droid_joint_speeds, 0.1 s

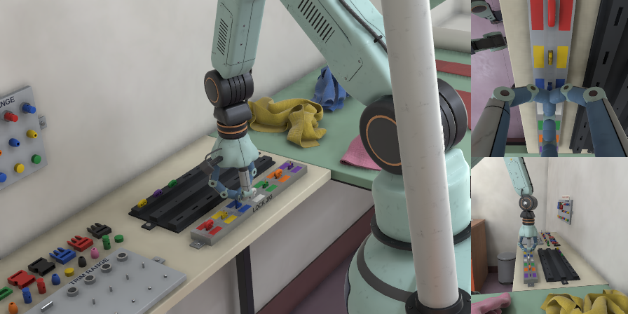R joints 30 35 117 10 21 7, 353 -218 37, 0 0 -100, 69 -72 0, 0, tips 0 -6 132, 5 3 132, -5 3 132. Torso joints 277. Base. Camera -176 1067 855, 34 -82 -46, -94 -34 -7

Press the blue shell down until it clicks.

[-0.01, 0.06, -0.04, 0.01, -0.02, 0.00, 0.86, 0.000, 0.000, 0.000, 0.000, 0.000, 0.000, 0.000, 0.000, 0.000, 0.000, 0.000, 0.000, 0.00]
